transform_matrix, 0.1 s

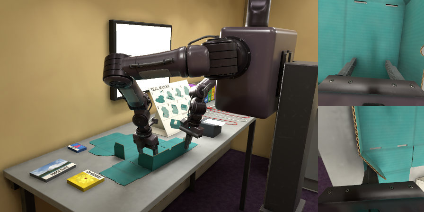R 388 -165 942, 20 8 -98, 98 -2 19, 0. L 456 48 937, 0 -25 -97, -100 1 0, 80. Base. Camera -257 914 1474, 59 -77 -25, -79 -61 3
right matrix: -0.001 0.981 0.195 0.388 0.996 -0.016 0.084 -0.165 0.086 0.195 -0.977 0.942; gripper: 0.000
left matrix: -0.014 -1.000 -0.003 0.456 -0.967 0.014 -0.255 0.048 0.255 0.000 -0.967 0.937; gripper: 0.080
base: 0.000 0.000 0.000

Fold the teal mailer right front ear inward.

right matrix: 0.009 0.997 0.080 0.414 0.996 -0.016 0.085 -0.144 0.086 0.079 -0.993 0.943
left matrix: -0.011 -1.000 0.000 0.457 -0.967 0.011 -0.255 0.048 0.255 -0.003 -0.967 0.930
